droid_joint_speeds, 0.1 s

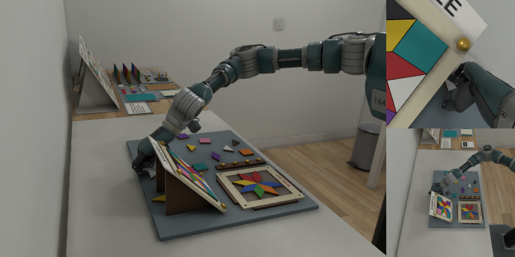R joints 78 48 -94 85 54 -48 50, 662 -213 833, 1 0 -100, 100 3 1, 21, tips 17 22 107, 17 72 108, 6 44 74, -10 40 66, -22 39 59. Torso joints 662. Base. Camera 812 570 1287, -30 -88 -37, -95 31 2

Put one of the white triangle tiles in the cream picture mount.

[0.00, 0.00, 0.00, 0.00, 0.00, 0.00, 0.00, 0.86, 0.005, 0.010, 0.000, 0.005, -0.013, 0.000, 0.000, 0.000, 0.000, 0.000, 0.000, 0.000, 0.000, 0.000, 0.000, 0.000, 0.000, 0.000, 0.00]
